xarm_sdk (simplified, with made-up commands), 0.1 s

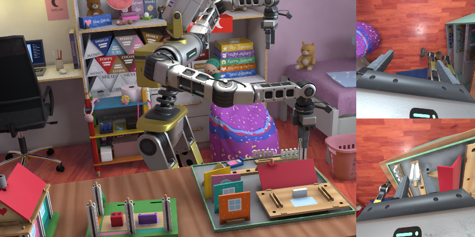R 595 -155 909, 0 0 -100, 45 -89 0, 35. L 363 420 1151, 0 0 -100, 0 -100 0, 110. Base. Camera 751 -1679 1608, -37 86 -36, 93 37 -6
right.set_servo_cartesian([594.9, -154.8, 909.0, -179.8, -0.1, 26.8])
right.set_gripper_position(272)
left.set_servo_cartesian([362.8, 420.2, 1151.2, 180.0, 0.0, 0.0])
left.set_gripper_position(850)
base.move(0.0, 0.0, 0.0)

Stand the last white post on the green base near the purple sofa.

right.set_servo_cartesian([594.9, -154.8, 909.2, -179.8, -0.1, 26.8])
right.set_gripper_position(3)
base.move(0.0, -0.1, 0.0)
